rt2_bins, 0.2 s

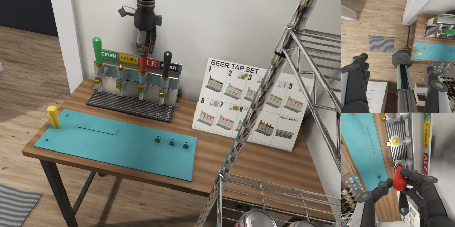R 645 -366 286, -1 -1 -100, 100 -7 -1, 27, tips 0 -20 145, 23 13 145, 0 24 147, -23 13 145. L 537 145 543, 0 0 -100, 0 -100 0, 126, tips 0 76 145, 23 -74 147, 0 -74 147, -23 -74 147. Base. Camera -111 -552 671, 75 5 -66, 17 -98 12

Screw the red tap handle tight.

0 128 129 128 128 128 47 232 128 128 128 128 128 128 128 126 127 128 128 128 128 128 128 128 128 128 0 128 128 128 128 128 128 128 128 128 128 128 128 128 128 128
